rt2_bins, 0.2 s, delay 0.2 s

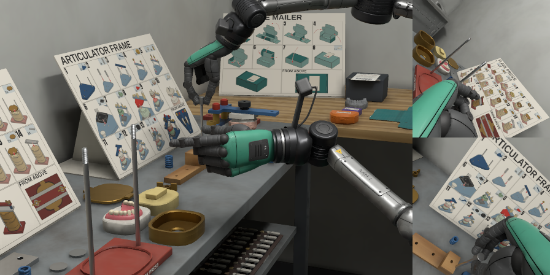R 668 1 162, 0 0 -100, 100 -3 0, 6, tips 15 37 124, 24 57 125, 6 58 125, -10 41 57, -21 40 52. L 552 315 168, 99 -13 -1, -13 -99 -1, 63, tips 14 6 124, 15 -100 125, 6 -43 74, -10 -41 66, -21 -39 60. Base. Camera 94 1347 479, 37 -89 -27, -92 -38 -1

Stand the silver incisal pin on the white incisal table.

0 107 110 147 128 127 128 255 128 128 128 128 128 128 128 128 128 128 128 128 128 128 128 128 128 128 128 128 128 88 128 128 128 128 128 128 128 128 128 128 128 128 128 128 128 128 128 128
